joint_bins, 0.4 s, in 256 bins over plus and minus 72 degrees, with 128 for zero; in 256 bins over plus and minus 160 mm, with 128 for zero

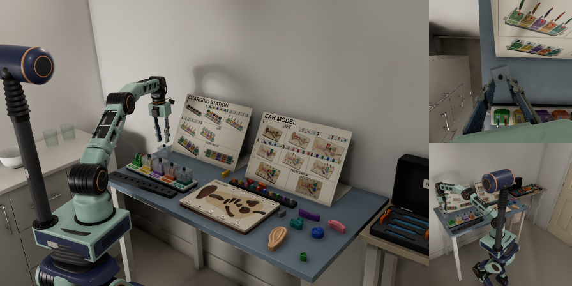R joints -12 55 -5 43 4 82 8, 685 117 94, 0 0 -100, 2 -100 0, 32. Torso joints 290. Base. Camera -1003 -1048 935, 81 42 -40, 44 -90 -5

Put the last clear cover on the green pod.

128 128 128 128 128 127 128 58 128 128 128 128
